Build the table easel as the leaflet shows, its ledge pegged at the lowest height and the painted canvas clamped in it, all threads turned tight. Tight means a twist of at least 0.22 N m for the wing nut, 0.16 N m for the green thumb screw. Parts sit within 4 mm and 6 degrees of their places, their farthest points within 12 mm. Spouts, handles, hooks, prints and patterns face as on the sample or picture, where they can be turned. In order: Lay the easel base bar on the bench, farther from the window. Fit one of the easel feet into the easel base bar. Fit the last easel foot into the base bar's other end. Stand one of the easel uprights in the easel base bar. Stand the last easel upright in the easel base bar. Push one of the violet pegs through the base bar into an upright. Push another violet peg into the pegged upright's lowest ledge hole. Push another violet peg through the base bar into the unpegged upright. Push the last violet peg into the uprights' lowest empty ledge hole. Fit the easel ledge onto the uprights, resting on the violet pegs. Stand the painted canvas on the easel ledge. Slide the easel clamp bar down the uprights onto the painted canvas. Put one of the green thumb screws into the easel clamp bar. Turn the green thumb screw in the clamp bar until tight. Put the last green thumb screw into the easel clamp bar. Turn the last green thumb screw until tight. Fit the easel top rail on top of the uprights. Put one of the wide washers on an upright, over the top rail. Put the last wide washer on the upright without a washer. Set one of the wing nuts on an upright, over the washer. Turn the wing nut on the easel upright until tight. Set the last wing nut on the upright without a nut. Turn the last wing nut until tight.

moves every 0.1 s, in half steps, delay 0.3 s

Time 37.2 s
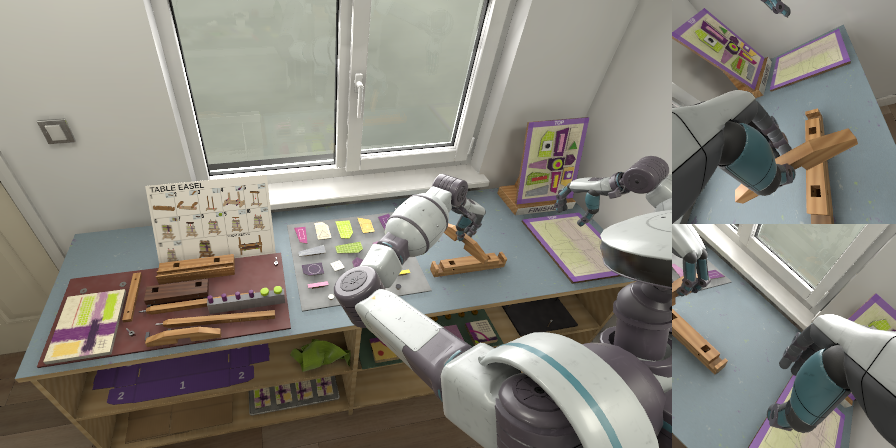C541 R692709506500600500456500590056t521520653i530596654m506597654e770692399 L613734505501600499416500445014t521459653i528425655m506424654e515696406

L614526516502528499500e586452550
L604536515502530499500e585440547
L580554511501526498500e576458535
L554566508501518498500e561478520
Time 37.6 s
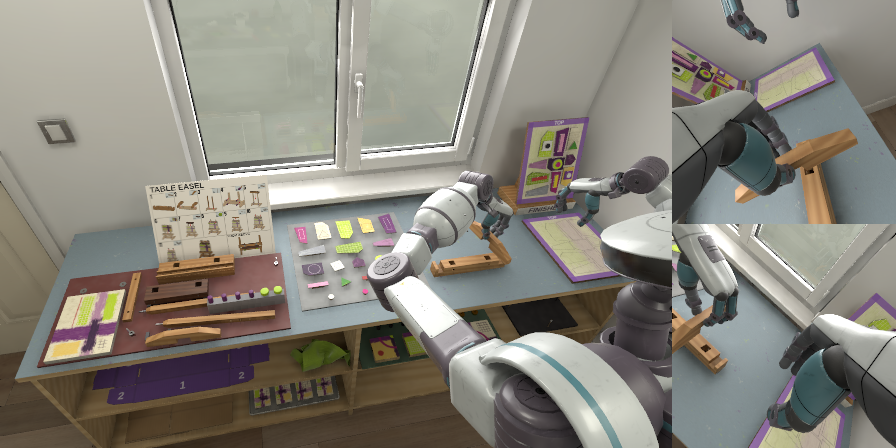C541 R692709506500600500456500590056t521520653i530596654m506597654e770692399 L637736509501600498407500462014t521459653i528425655m506424654e535694417

L524564504500510500500e538502506
L505548503e519514499
L498528499e503514495
hold
